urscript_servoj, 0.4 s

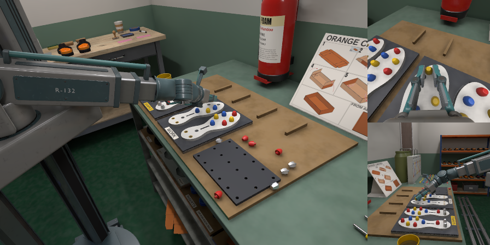R joints -52 70 37 36 60 -32 104, 374 586 73, 7 84 -54, 100 -8 1, 17. Torso joints 706. Base. Camera 740 -208 525, -46 70 -54, 87 47 -12
servoj([-0.9080, 1.2249, 0.037, 0.036, 1.0488, -0.5632, 1.8235])
rq_move(209)
set_torso([0.706])
set_base([0.000, 0.000, 0.0000])

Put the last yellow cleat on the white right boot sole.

servoj([-0.9315, 1.1989, 0.031, 0.030, 1.0836, -0.5174, 1.8104])
rq_move(255)
